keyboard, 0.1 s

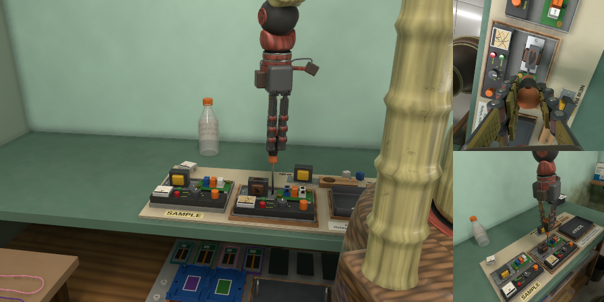R 110 323 876, 0 100 -1, -12 1 99, 25. Base. Camera 1375, 0 37 93, 100 1 0

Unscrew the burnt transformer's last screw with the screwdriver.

> r1 q10 x9
